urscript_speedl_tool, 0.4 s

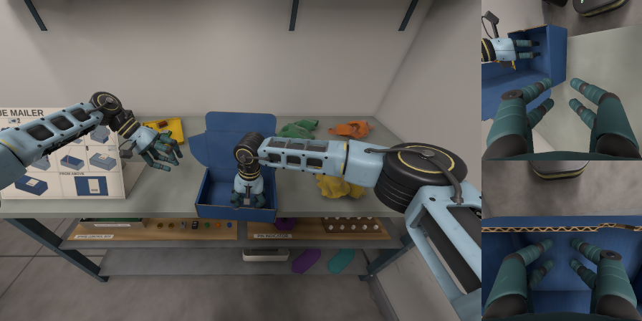R 23 490 360, 0 100 0, -100 0 8, 24, tips 19 -20 131, 19 20 131, -19 20 131, -19 -20 131. L -215 375 435, 64 77 -5, -76 64 7, 24, tips 18 20 131, 19 -20 131, -19 -20 131, -19 20 131. Base. Camera 1328, 0 65 76, 100 0 0

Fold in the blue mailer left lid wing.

speedl(in_tool([0.000, 0.000, 0.000, 0.00, 0.00, 0.00]), a=5) # right
rq_move(200) # right
set_thumb([0.000, 0.000, 0.000]) # right
set_index([0.000, 0.000, 0.000]) # right
set_middle([0.000, 0.000, 0.000]) # right
set_ring([0.000, 0.000, 0.000]) # right
speedl(in_tool([-0.093, -0.017, 0.054, 0.08, 0.00, 0.00]), a=5) # left
rq_move(200) # left
set_thumb([0.000, 0.000, 0.000]) # left
set_index([0.000, 0.000, 0.000]) # left
set_middle([0.000, 0.000, 0.000]) # left
set_ring([0.000, 0.000, 0.000]) # left
set_base([0.000, 0.000, 0.000])
